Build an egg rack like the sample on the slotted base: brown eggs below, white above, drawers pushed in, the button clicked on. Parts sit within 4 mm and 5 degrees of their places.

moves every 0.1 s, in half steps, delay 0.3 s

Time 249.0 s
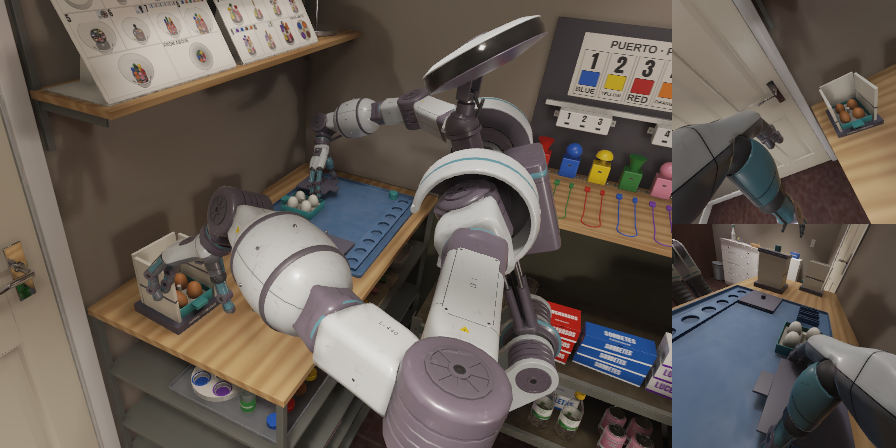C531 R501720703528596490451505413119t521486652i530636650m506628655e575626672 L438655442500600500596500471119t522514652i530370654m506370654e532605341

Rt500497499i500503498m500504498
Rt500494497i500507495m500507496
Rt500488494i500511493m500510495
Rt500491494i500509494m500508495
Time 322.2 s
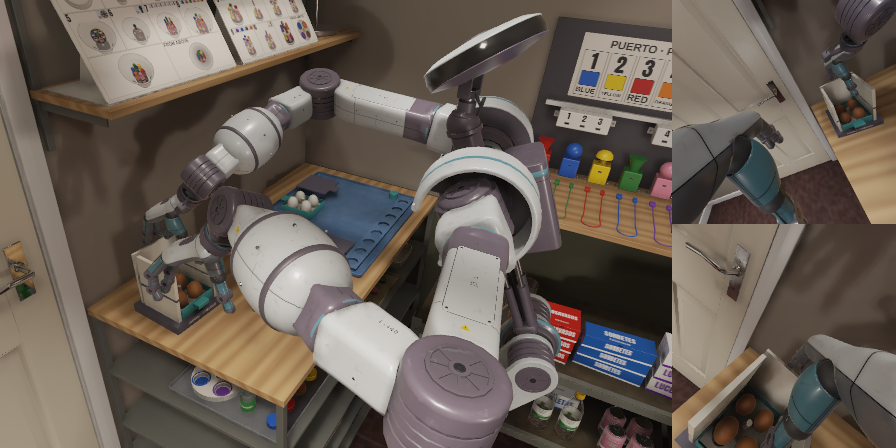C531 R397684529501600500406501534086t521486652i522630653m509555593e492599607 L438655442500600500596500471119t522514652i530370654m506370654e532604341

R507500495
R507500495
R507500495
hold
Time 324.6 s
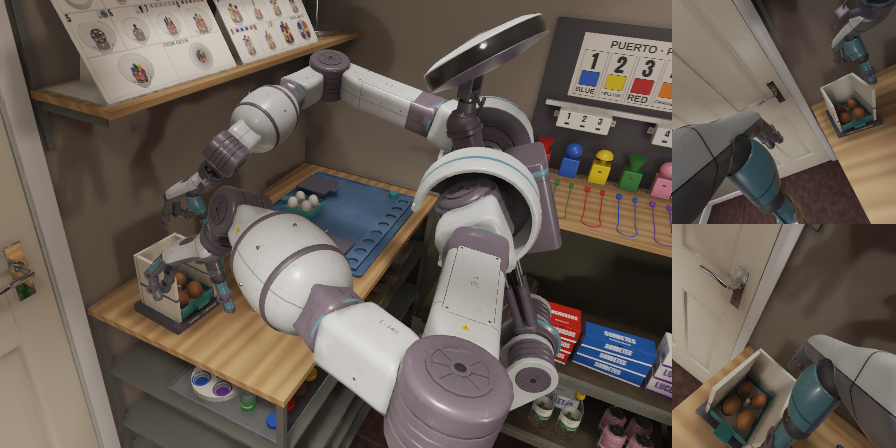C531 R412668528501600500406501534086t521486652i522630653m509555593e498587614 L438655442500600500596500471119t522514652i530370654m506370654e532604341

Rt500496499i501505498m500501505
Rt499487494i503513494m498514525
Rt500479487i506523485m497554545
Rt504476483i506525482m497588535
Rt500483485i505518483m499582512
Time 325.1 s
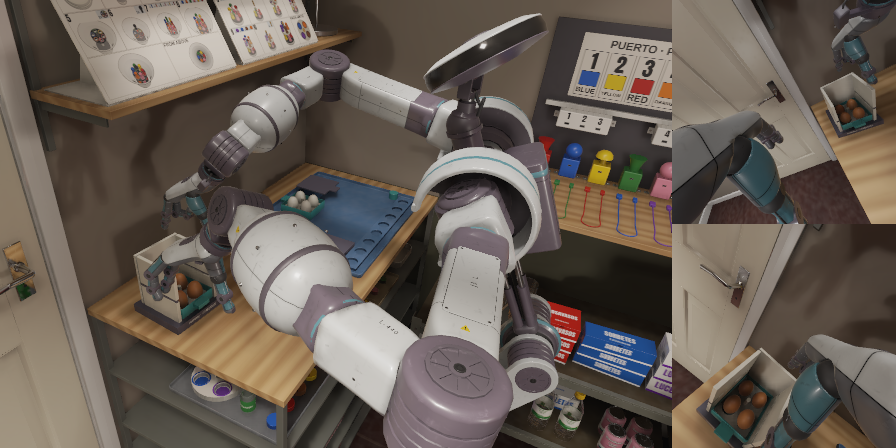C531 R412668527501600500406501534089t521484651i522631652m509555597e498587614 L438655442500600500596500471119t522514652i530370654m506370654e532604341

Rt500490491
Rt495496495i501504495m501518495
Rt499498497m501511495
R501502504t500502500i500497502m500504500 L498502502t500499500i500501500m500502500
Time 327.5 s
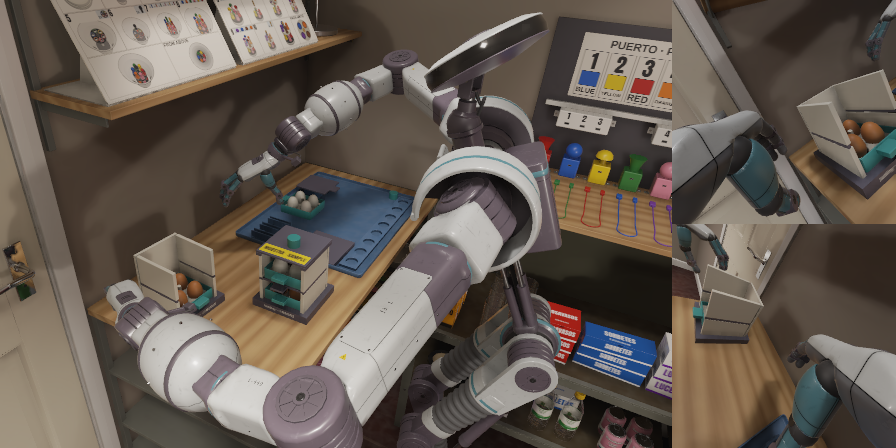C531 R444683599494600507403495477119t522474645i530640647m506642648e562595669 L386704480477587543561547436062t521483653i530400655m506401655e497650368

R545524598502478500500e587526522 L437564543513518513500
R543522600503478503500e584536519 L446554537509514512500e478586614
R545522598503478503500 L461540528506510510500e482550588
R545518598504478501500t500499500 L475520519505506507500e485522558
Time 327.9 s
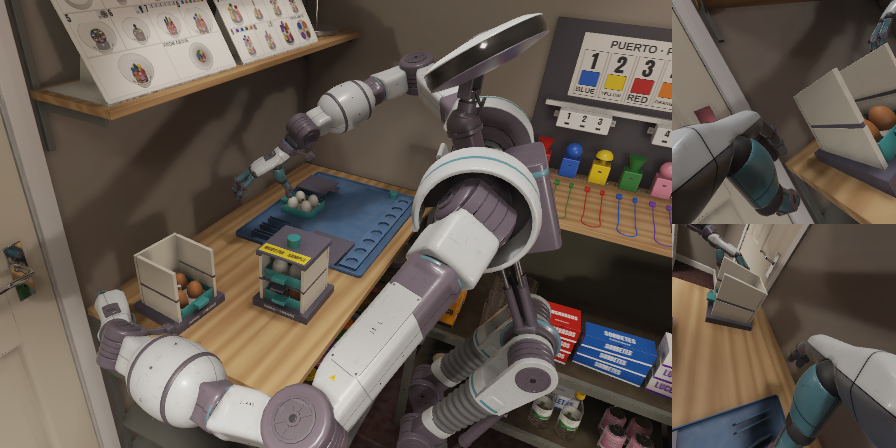C531 R452687616492599507407495464119t522476645i530641647m506642648e579598673 L374716489476581554548558434061t521482653i530402655m506402655e493676389

R548524597504478499500 L490516506
R545520598504478501500
R545522598504478501500 L498498500
R545524598502476500500
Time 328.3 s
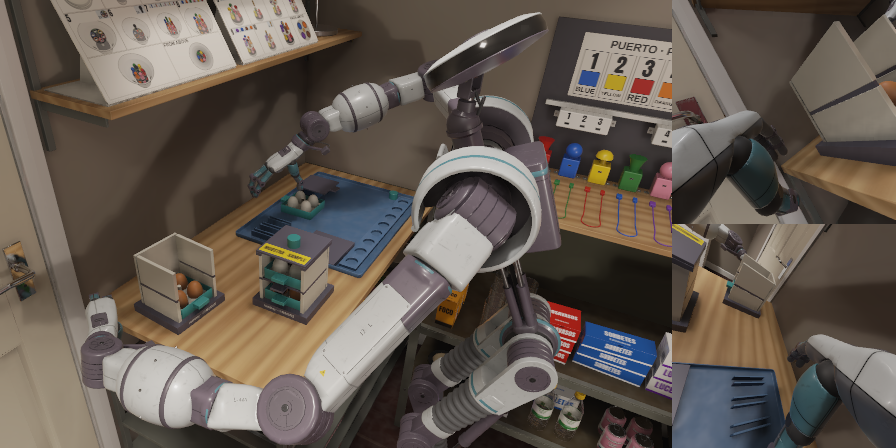C531 R461692637489599508414494449119t522475645i530641647m506642648e594604676 L366723495475576560539564434060t521482653i530402655m506402655e490683403

R545522598502476500500
R545522598504478501500e525510499
R545522598504478501500e516506500
R543520598504478501500e508508500
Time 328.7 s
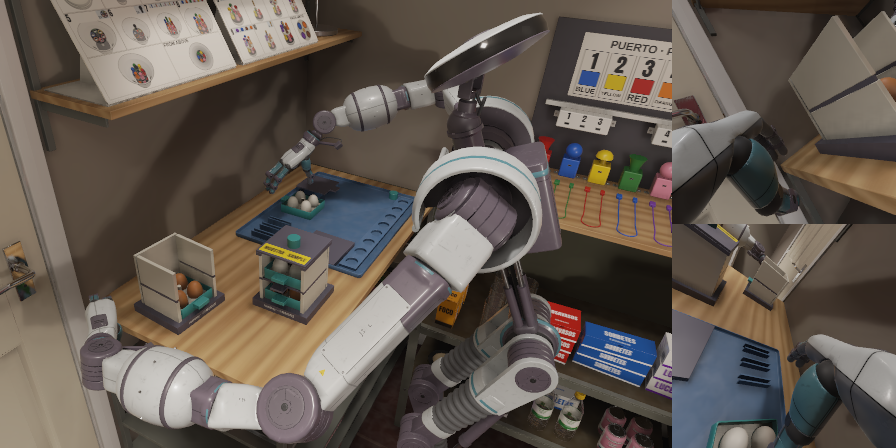C531 R471696657486599508424494435119t522475645i530641647m506642648e604609676 L366723494475577559539564434060t521482653i530402655m506402655e490683403

R545524598504478501500e502510500
R543522598506478501500e494506501
R543524598506478499500 L500500500
R542524594504478499500
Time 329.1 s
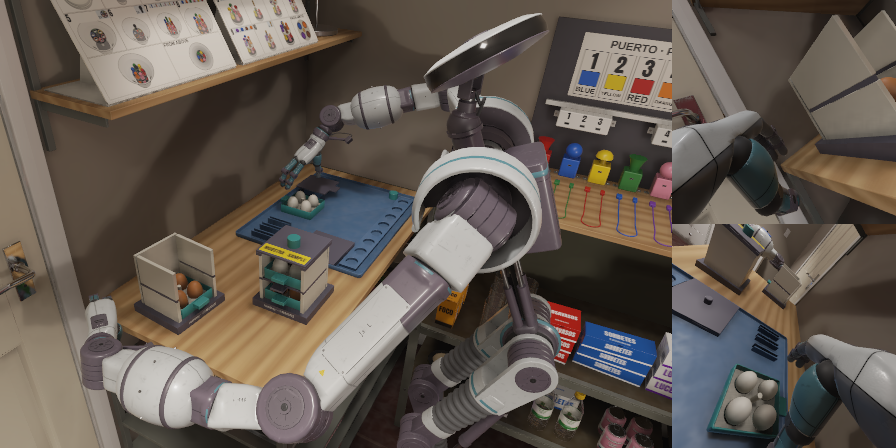C531 R480700677483598507435494424119t522475645i530641647m506642648e607611676 L366723494475577559539564434060t521482653i530402655m506402655e490683402

R538528585504480499500
R531528571504484499500
R522526548502490498500
R512520529502494498500
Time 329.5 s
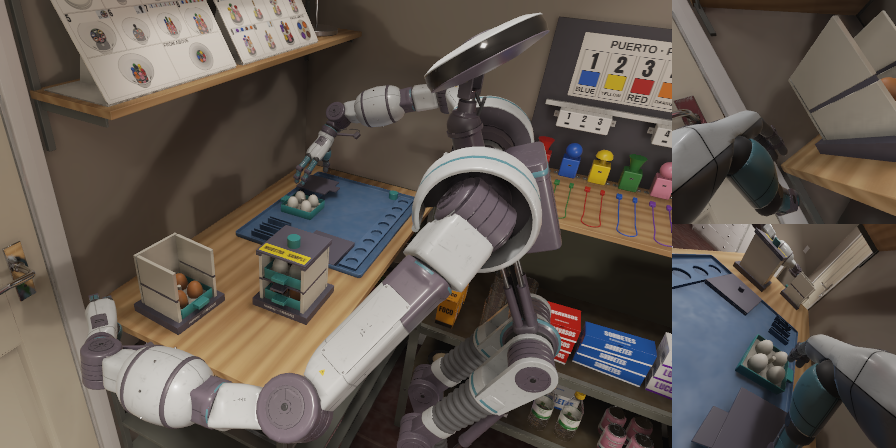C531 R489705697480598506449495414119t522475645i530641647m506641648e603613676 L366723494475577559539564434060t521482653i530402655m506402655e490683403

hold
R502504502
hold
R502500500
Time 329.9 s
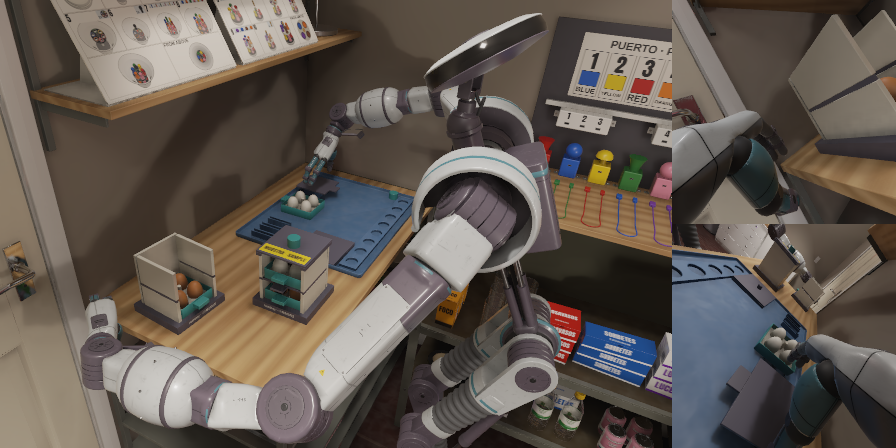C531 R493710707479598506455496411119t522475645i530641647m506641648e600615676 L366723495475577559539564434060t521482653i530402655m506402655e490683403

hold
hold
R498514500
R498534500e482504500
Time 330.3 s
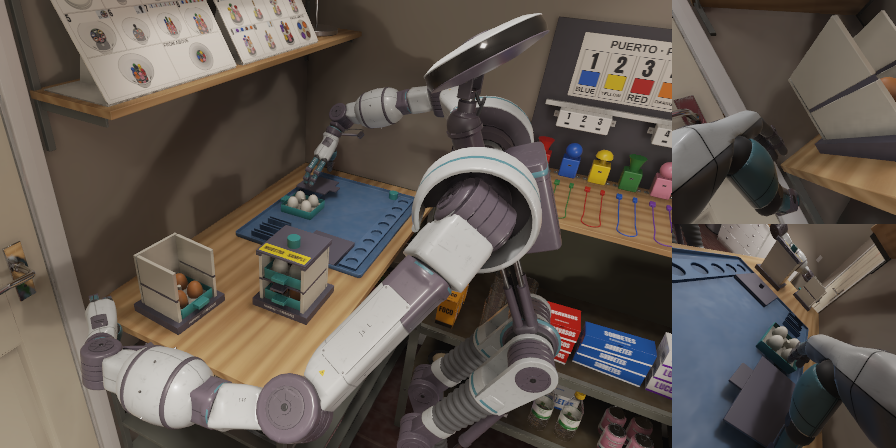C531 R493710707480598507455497411119t522475645i530641647m506641648e600615676 L366723494475577559539564434060t521482653i530402655m506402655e490683403

R498548500
R496546501
R500542500
R500534500
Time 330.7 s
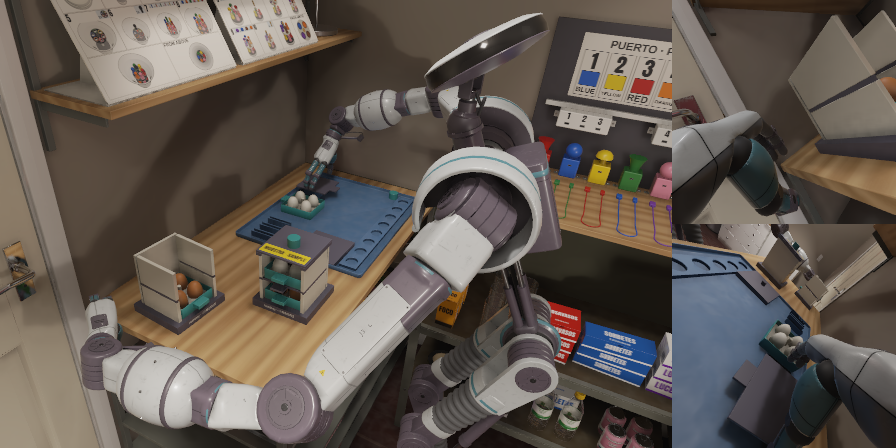C531 R493715707480598507455497411119t522475645i530641647m506641648e597616676 L366723494475577559539564434060t521482653i530402655m506402655e490683403

R500522500
hold
hold
Ri500498501m500499501
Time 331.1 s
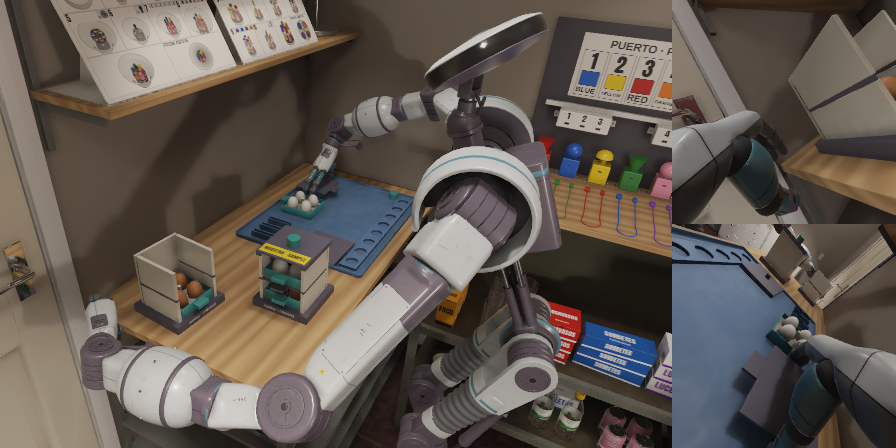C531 R493723707480598507455497411119t522475645i530641647m506641648e594619675 L366723494475577559539564434060t521482653i530402655m506402655e490683403

Rt500504503i500495503m500496503
Rt500505503i500494503m500495503
Rt500505503i500495503m500494503
Rt500505503i500501500m500494503
Rt500504503i500502499m500495503
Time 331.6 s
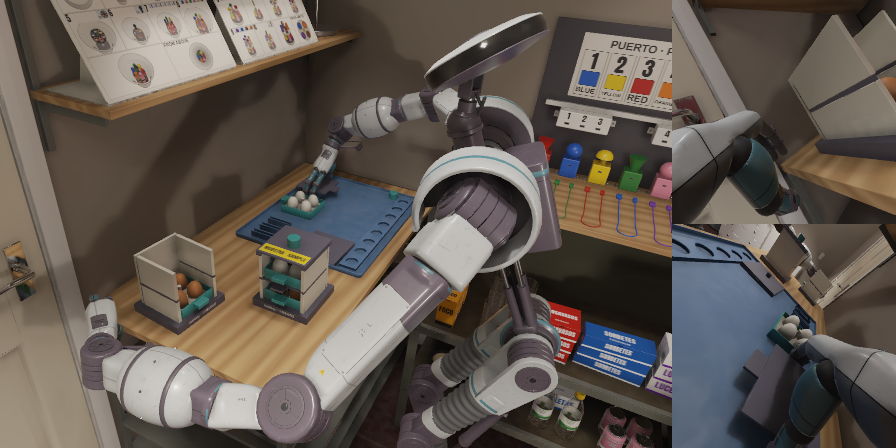C531 R493723707480598507455497411119t522478647i530637649m506638650e594619675 L366723494475577559539564434060t521482653i530402655m506402655e490683403

Rt500500499m500495502
Rm500495502
Rm500495500
Rm500495500
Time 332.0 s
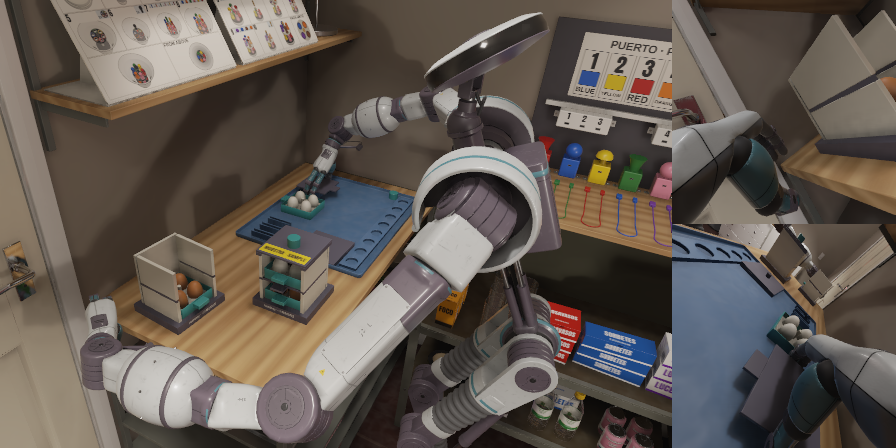C531 R493723707480598507455497411119t521479649i530639649m506631654e594619675 L366723494475577559539564434060t521482653i530402655m506402655e490683403

Rt500499500m500495500
Rt500499500m500494500
Rm500495500
Rm500495500
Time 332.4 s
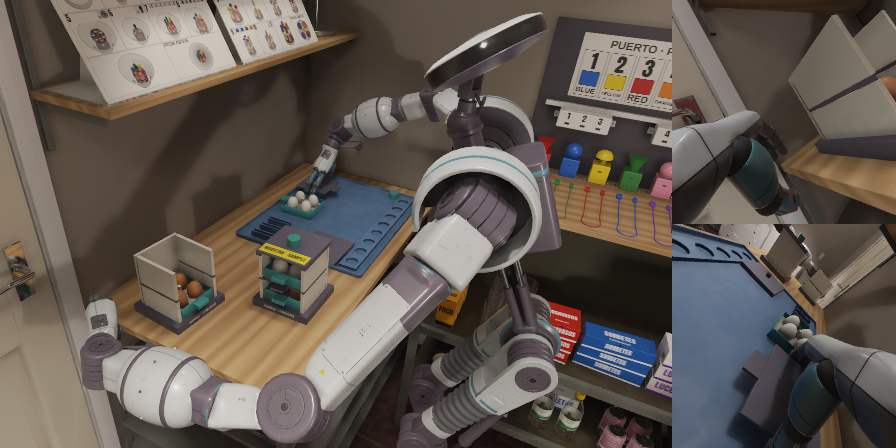C531 R493723707480598507455497411119t521479648i530638649m506625654e594619675 L366723494475577559539564434060t521482653i530402655m506402655e490683403

Rt500501500i500498500m500499500
Rt500505502i500496502m500499501
Rt500509503i500494502m500498500
Rt500510503i500494502m500496500
Rt500507502m500495500
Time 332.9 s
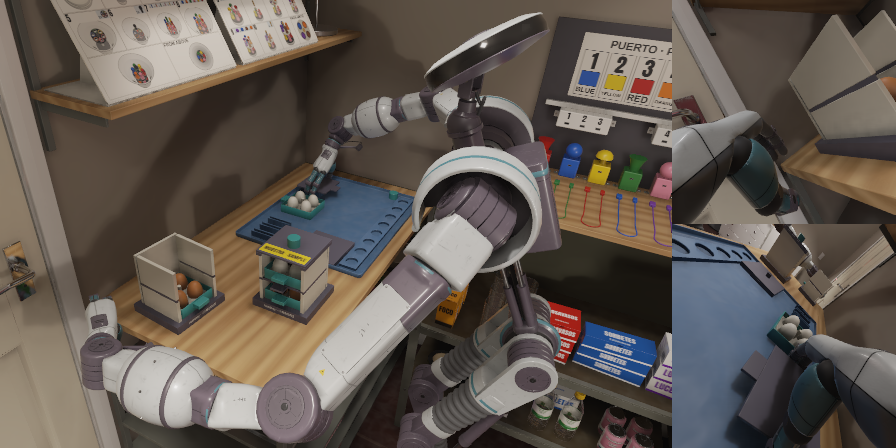C531 R493723707480598507455497411119t521479648i530636649m506620654e594619675 L366723494475577559539564434060t521482653i530402655m506402655e490683403

Ri500495502m500493500
Ri500494502
Rt499504501
hold
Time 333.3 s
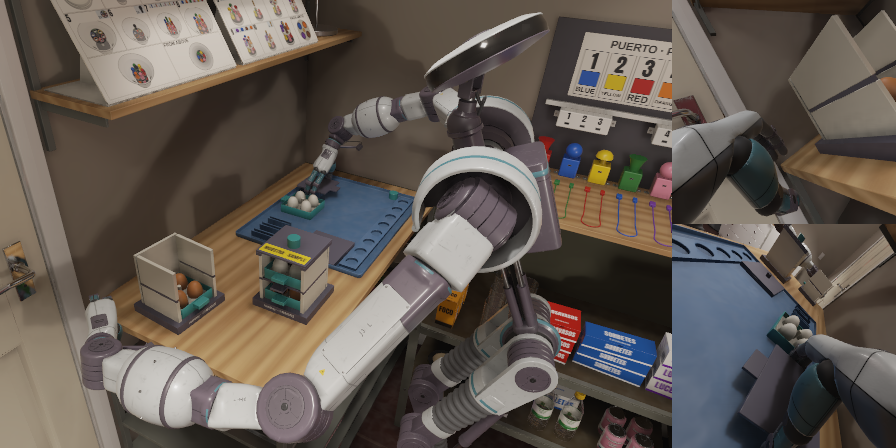C531 R493723707480598507455497411119t522485650i530634650m506621654e594619675 L366723494475577559539564434060t521482653i530402655m506402655e490683403

hold
R500482498
R501456496
R495430485e530472503
R488416462e536466502
R480426434
R475452412
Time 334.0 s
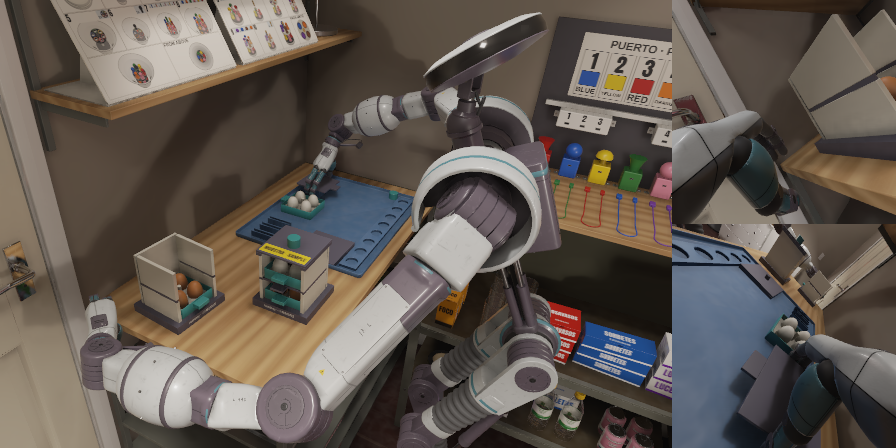C531 R493715706480598507455497411119t522485650i530634650m506621654e598616676 L366723495475577559539564434060t521482653i530402655m506402655e490683403

R470470399498502500500t498503500m500496501
R470476397
R470476397e508490500
R470476397e500488500
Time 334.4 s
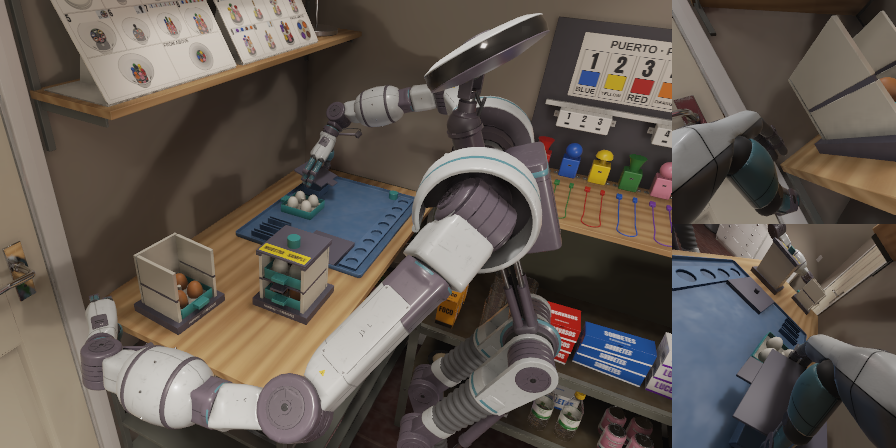C531 R489704691480598508454498411119t522486651i530632651m506619654e605612676 L366723494475576559539564434060t521482653i530402655m506402655e490683403

R470476395498500500500e494490501
R470478395496502499500e492492500
R470476395e485492501
R470474397e477490501
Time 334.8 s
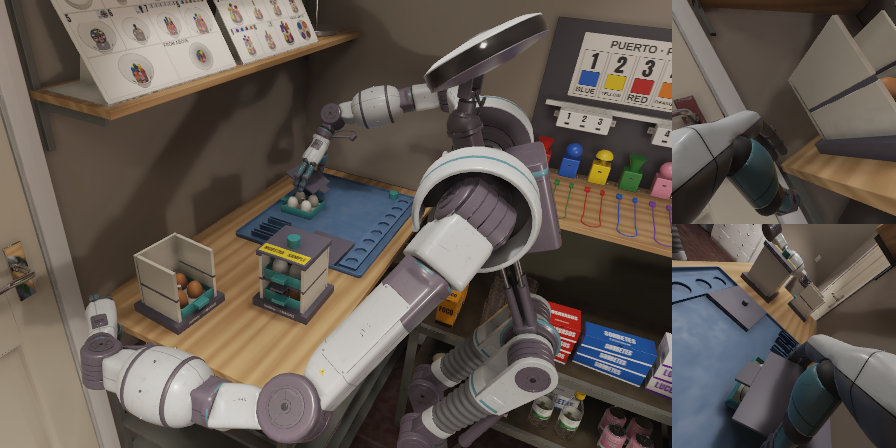C531 R482699667481598508453498412119t521486650i530631651m506619655e606610676 L366723494475577559539564434060t521482653i530402655m506402655e490683403

R472478397e475492501
R470476397e471492500
R470476395498502502500e461486499
R470478395 Le500500500
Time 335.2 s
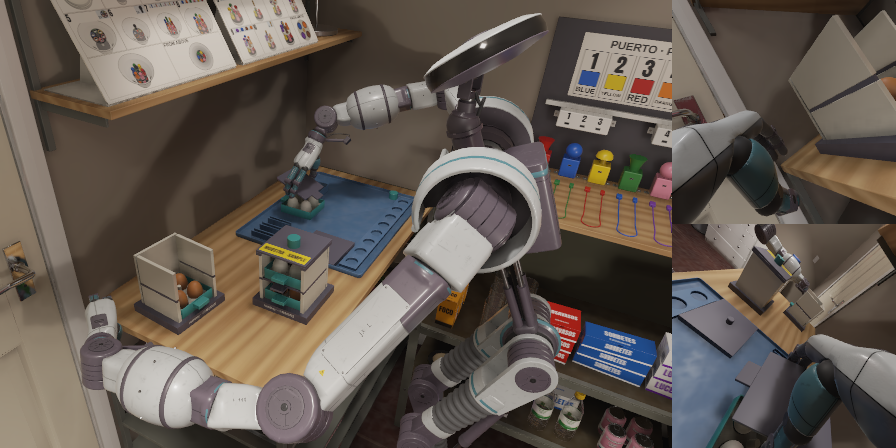C531 R476695648481598507452497412119t521486650i530631651m506619655e601608676 L366723495475577559539564434060t521482653i530402655m506402655e490683402

R470478395e453486498
R468470396e446484494
R474484396498500500500e440486493
R470474397e435476489
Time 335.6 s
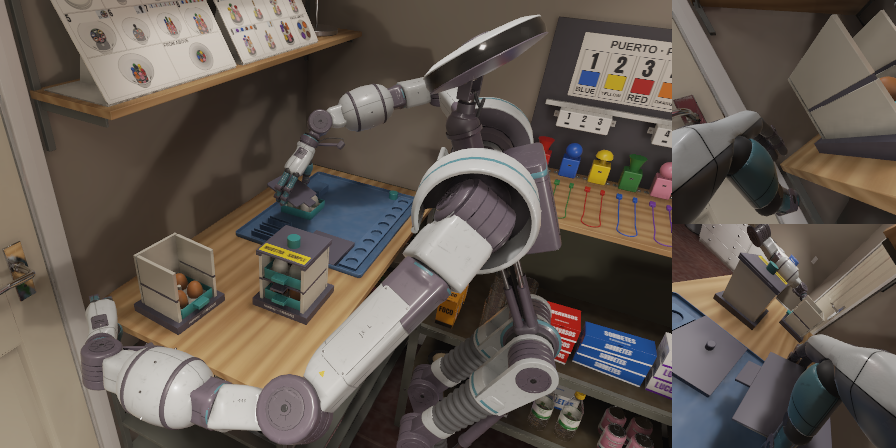C531 R470690626481598507451497413119t521486650i530631651m506619655e592604676 L366723495475577559539564434060t522482653i530402655m506402655e489683402

R472482395498502500500e433478489
R472480395e426478483
R470480395e424474481
R470482395e419470476
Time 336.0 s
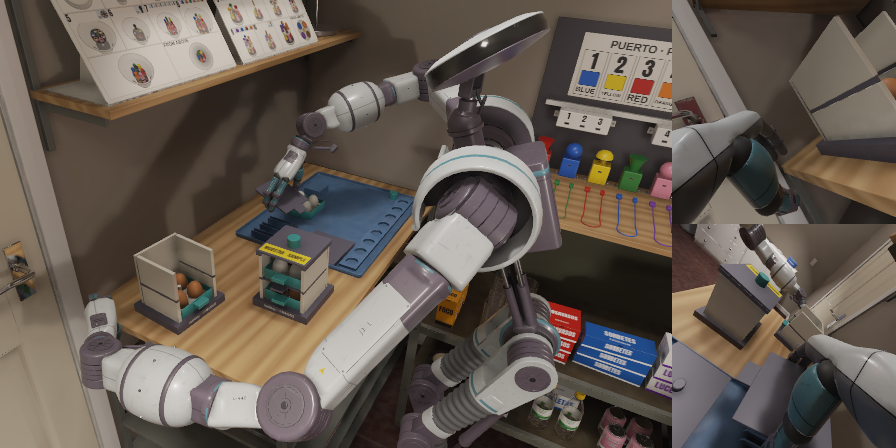C531 R464685605482598507451497413119t521486650i530631651m506619655e579600674 L366723495475577559539564434060t522482653i530402655m506402655e490683403

R473490393498500502500e416472471
R470490395498502502500e415474466
R470490395e409472457
R473496393498500500500e410478455
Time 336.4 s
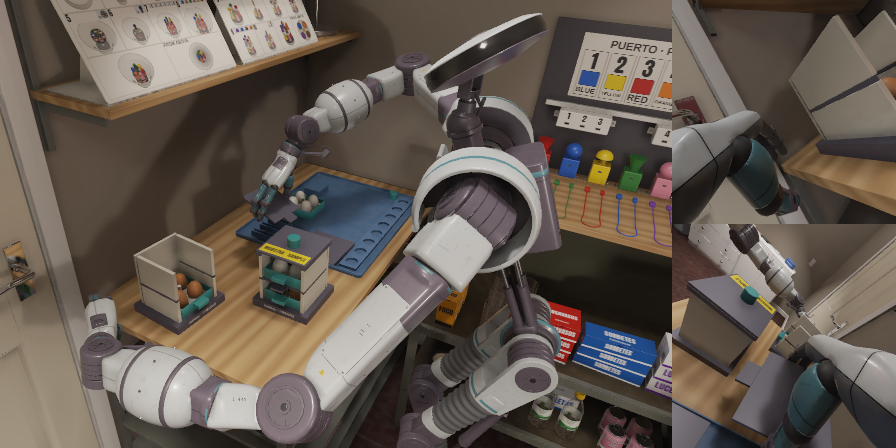C531 R458682583482598507450497413119t521486650i530631651m506619655e561594668 L366723494475577559539564434060t521482653i530402655m506402655e490683402

R471494393m500495500e411484451
R473500393498500502500t500503501i499498501e411494447
R473498393498502502500t501503501e414498444
R473498393e417506442
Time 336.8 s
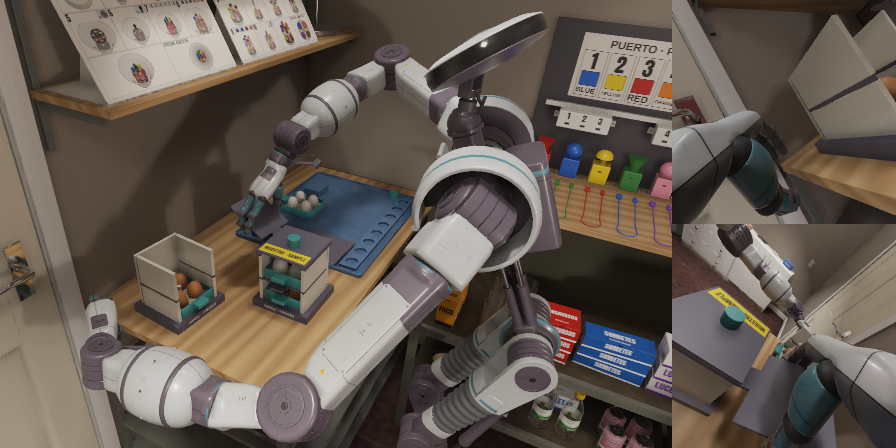C531 R452680561482598506449496414118t520486650i530630651m506619655e542589659 L366723494475577559539564434060t521482653i530402655m506402655e490683403

R472498395498500502500e421510441
R470500395498500502500e424510438
R470502395498502502500e425510432
R471502393498502502500e428516430
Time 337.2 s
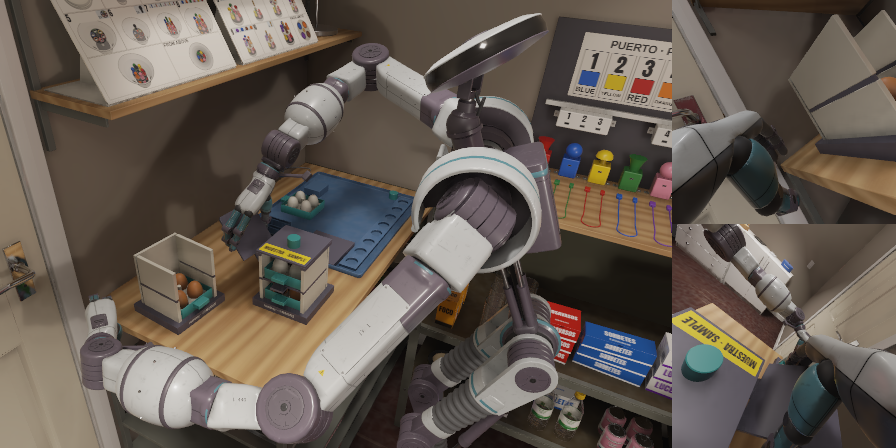C531 R446680539482598505448495414119t521485650i529630652m506619654e525589647 L366723494475577559539564434060t521482653i530402655m506402655e490683402

R473518400e431530431
R474532408498500502500e437540433
R479558432e451556446
R487588458e465576463
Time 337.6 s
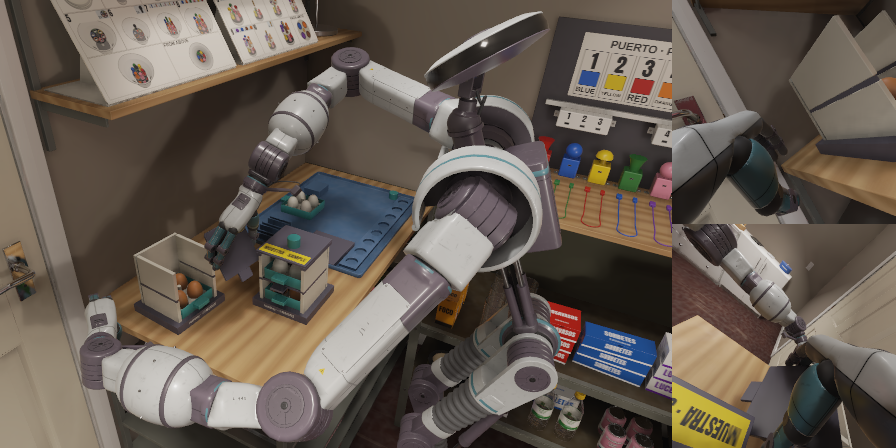C531 R440681516482598504448494415119t522486650i529630652m505619654e509592632 L366723494475577559539564434060t522482653i530402655m506402655e490683403

R492598482e480582481
R492592492t498503501e489576487
R491572502e495558493
R490548508e500536500
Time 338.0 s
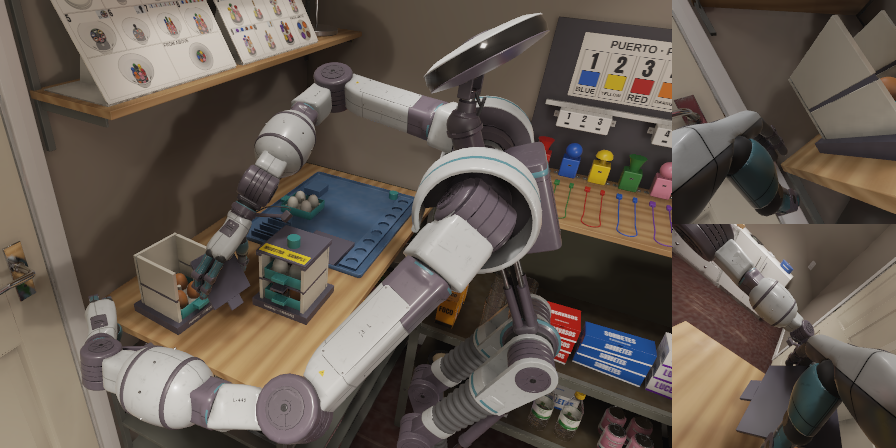C531 R437695503482598504448494415119t522486650i529630652m505619654e501605622 L366723494475577559539564434060t521482653i530402655m506402655e490683402

R494526509e502520502
Re502510502
hold
hold
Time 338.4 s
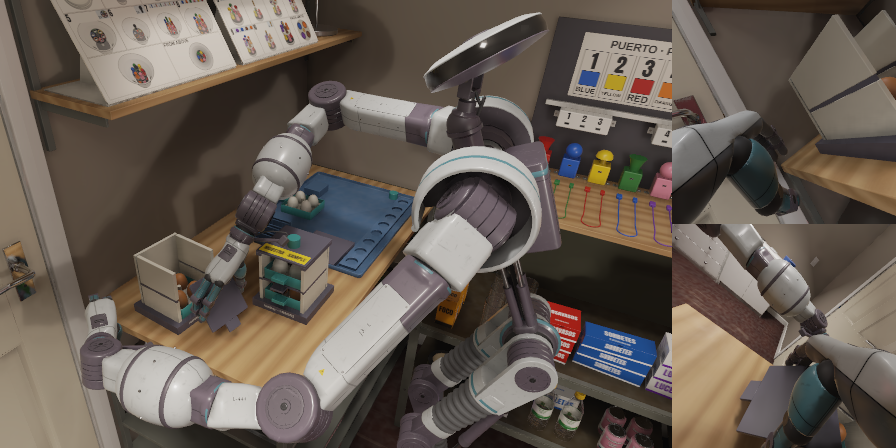C531 R435708503482598503448493415119t521485651i529630652m505619654e500613621 L366723494475577559539564434060t521482653i530402655m506402655e490683402

R502492498496502491500
R503484497492502482500
R501472496490504473500
R503468497489504469500
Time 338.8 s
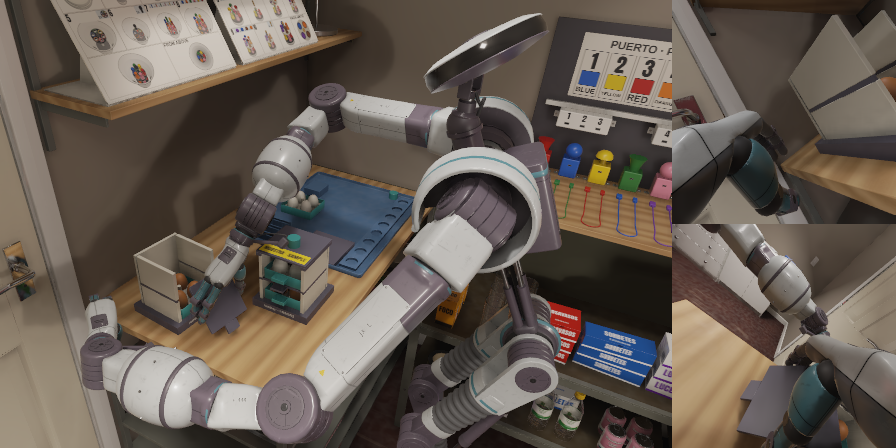C531 R435708504482598503448493415119t521485651i529630652m505619654e500613621 L366723494475577559539564434060t521482653i530402655m506402655e490683402

R503466495485506466500
R503466495486506464500e502506502
R503460497486504464500e503522505
R503450497487502468500e506522510
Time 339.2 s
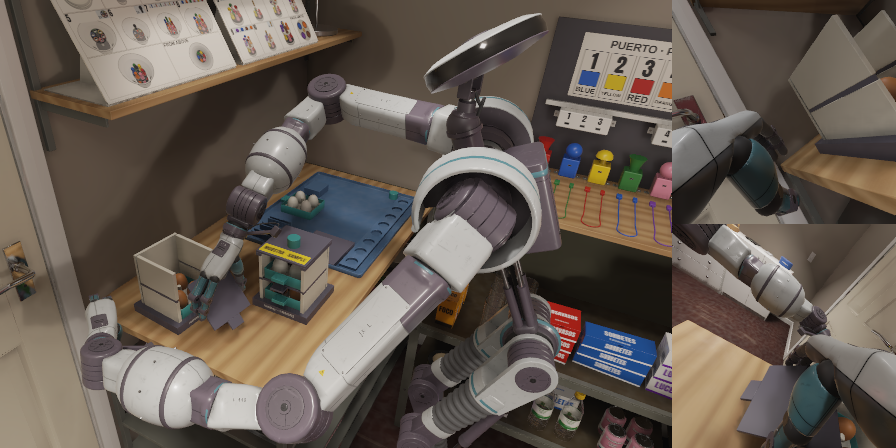C531 R437702502505600494444498417119t521485651i529630652m505619654e499605620 L366723494475577559539564434060t521482653i530402655m506402655e490683402

R505430505490502479500e511498517
R506408518e519468527
R509394531e527452535
R512402546e533456542
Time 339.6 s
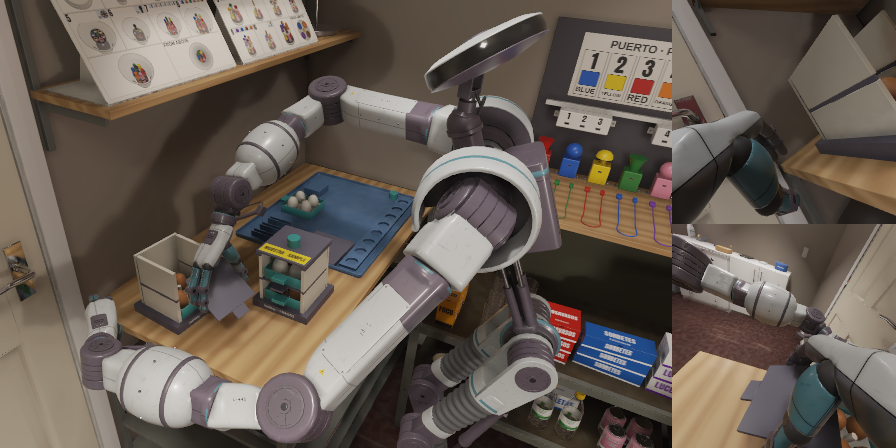C531 R438693501524596486442502418119t521485651i529630652m505619654e500607622 L366723495475577559539564434060t521482653i530402655m506402655e490683403

R519428570e545470555
R522456591500498498500i501499501m501495501e555488566
R524468602e562498569
R528476605e567502568
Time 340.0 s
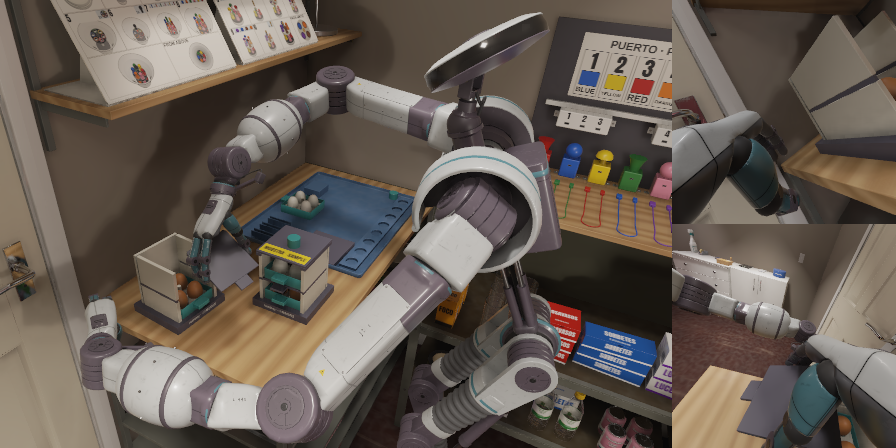C531 R440673508525596485442502419119t521485651i529630652m505619654e507599631 L366723494475577559539564434060t521482653i530402655m506402655e490683402

R529484607e567504564
R529490607500498498500e568508561
R527498607e569512557
R527498607e570512553
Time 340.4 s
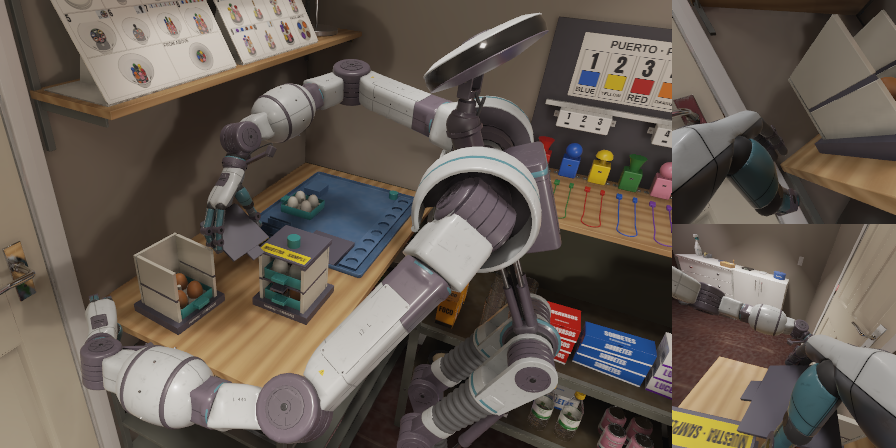C531 R446667529525596485443502418119t521486651i530631652m506620655e521598646 L366723495475577559539564434060t521482653i530402655m506402655e490683403

R529502607e571512549
R529502607500498498500e570512545
R527502609e569510540
R527508607502498498500e566512535
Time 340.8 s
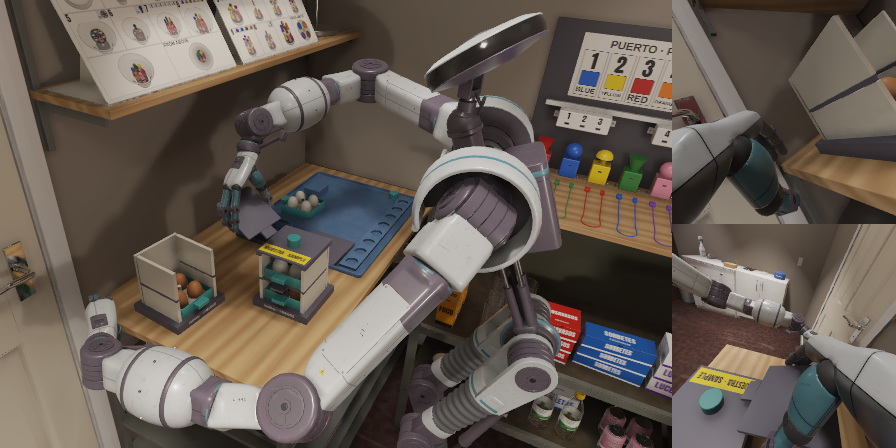C531 R452666551526595485443502418119t521486651i530631652m506620655e537601657 L366723494475577559539564434060t521482653i530402655m506402655e490683403

R527512607e568516534
R527512607e565514529
R529518607500498498500e564514527
R527518607e557512521
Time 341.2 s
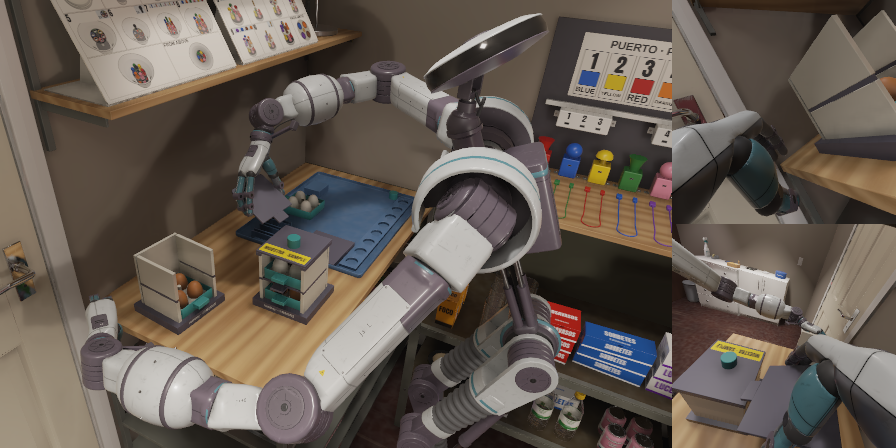C531 R458667573526595485444502417119t521486651i530631652m506620655e552603665 L366723494475577559539564434060t522482653i530402655m506402655e490683402

R526522604502498498500e553512518
R526524604e550512515
R528530603500498498500e548514515
R528530603e544512512
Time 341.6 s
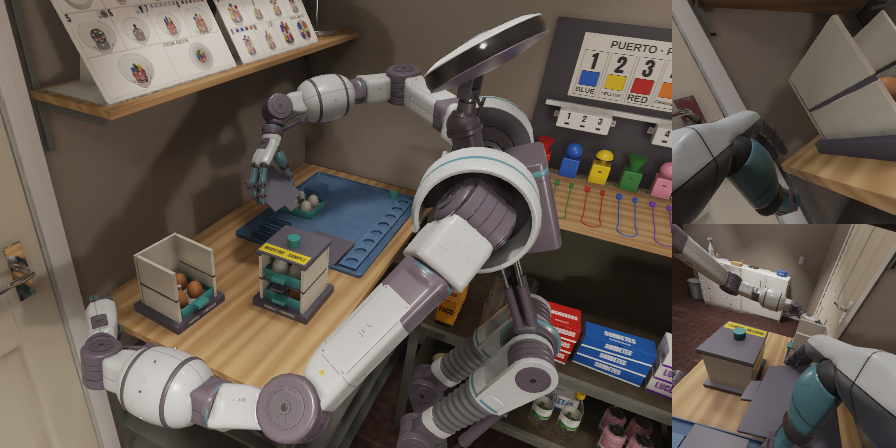C531 R463670595526595485445502416119t521486651i530631652m506620655e565606670 L366723494475577559539564434060t522482653i530402655m506402655e490683403

R528530603e541512509
R526526602502498500500e533510508
R528532603e527510506
R527532600502498498500e523512505
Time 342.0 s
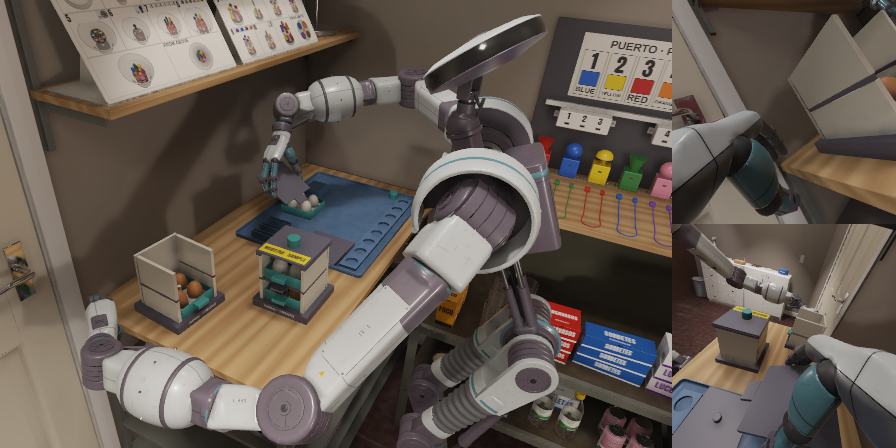C531 R469676617527595485446502416119t521486651i530631652m506620655e575609673 L366723494475577559539564434060t522482653i530402655m506402655e490683402

R524526602e522508503
R527530600502498498500e518510502
R528530603e510508502
R528532601e506508501
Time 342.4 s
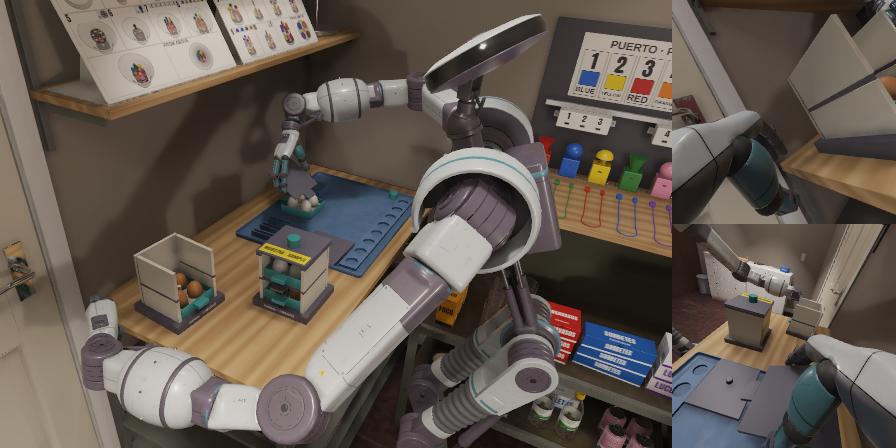C531 R475682638526595486447502415119t521486651i530631652m506620655e581612674 L366723495475577559539564434060t521482653i530402655m506402655e490683402

R527530600500498500500e502510500
R527528600t500503500i499498500m500493500e496510499
R526530602502498498500e490512498
R526528602e482512498
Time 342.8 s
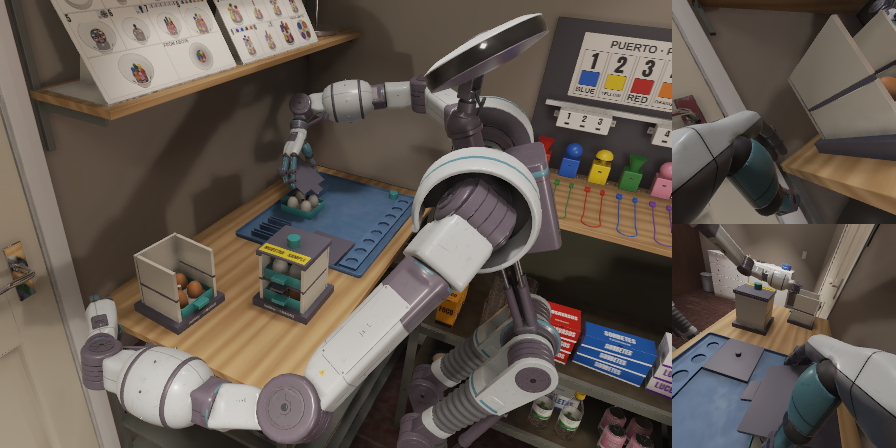C531 R481688659527595486448502415119t521486651i530631652m506620655e583614675 L366723494475577559539564434060t522482653i530402655m506402655e489683403

R527532600502498498500e474514496
R525530600e471514493
R525534600502498498500e459518491
R524540596502496498500e450524485
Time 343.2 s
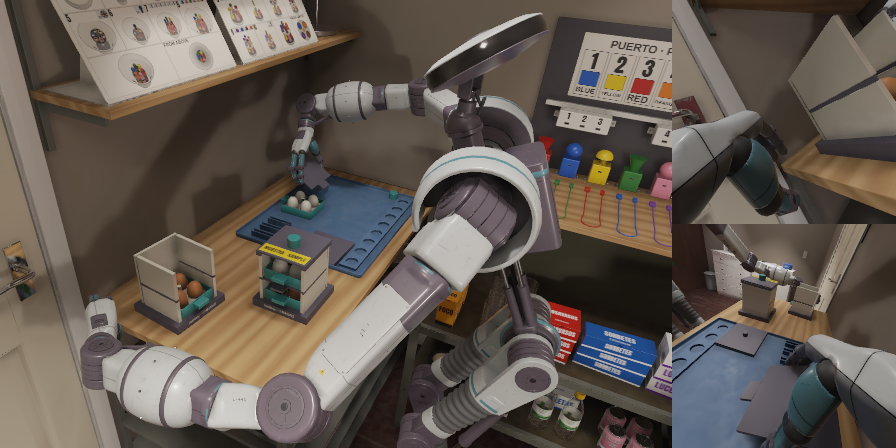C531 R486695681527595486449502414119t522486650i529630652m506619654e580617674 L366723494475577559539564434060t521482653i530402655m506402655e490683403

R519548578
R514552556
R507550530
R502538511
